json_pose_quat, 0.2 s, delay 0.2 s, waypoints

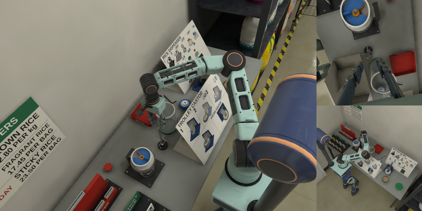R 471 -23 1083, 0 2 -100, 100 2 0, 44. Base. Camera 13 456 2046, 42 -46 -78, -84 -53 -13
{"arm": {"position": [0.471, -0.023, 1.083], "rotation": [0.005, -0.700, -0.714, -0.007], "gripper": 0.044}, "base": [0.000, 0.000, 0.000]}

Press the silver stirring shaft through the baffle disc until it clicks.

{"arm": {"position": [0.471, -0.023, 1.053], "rotation": [0.004, -0.701, -0.713, -0.007]}}
